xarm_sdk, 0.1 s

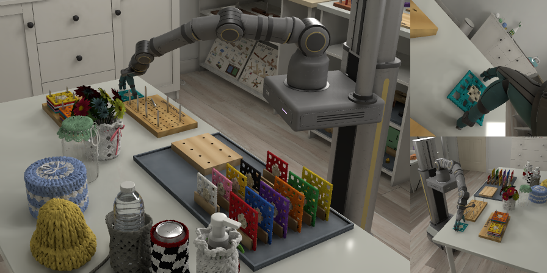R 612 -300 12, 2 -2 -100, 31 -95 3, 81, tips 13 -16 100, 18 94 101, 3 95 102. Base. Camera 846 1655 828, -23 -86 -45, -97 25 1
arm.set_servo_cartesian([611.5, -299.9, 11.5, 178.5, -0.6, 18.2])
arm.set_gripper_position(850)
arm.move_thumb(12.9, -15.7, 100.5)
arm.move_index(18.1, 94.1, 101.4)
arm.move_middle(3.2, 95.1, 102.2)
base.move(0.0, 0.0, 0.0)

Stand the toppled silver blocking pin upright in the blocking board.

arm.set_servo_cartesian([611.7, -299.8, 23.1, 178.5, -0.6, 18.2])
arm.move_thumb(12.8, -16.5, 100.4)
arm.move_index(18.1, 94.2, 101.5)
arm.move_middle(3.2, 94.4, 102.1)
